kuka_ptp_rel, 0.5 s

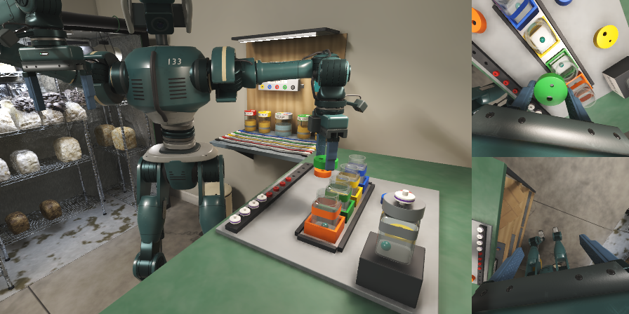R joints 114 37 -88 106 -67 100 -108, 398 -124 316, 0 0 -100, 0 -100 0, 110. L joints 45 94 -46 108 -87 88 110, 352 479 154, 1 -1 -100, 100 9 1, 57. Torso joints 441. Base. Camera 973 294 390, -94 -6 -34, -5 100 -3

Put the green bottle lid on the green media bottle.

L: PTP_REL {A1 -0.54, A2 -4.90, A3 1.65, A4 -9.05, A5 -3.23, A6 2.23, A7 37.45}
L: GRIP(51.4)
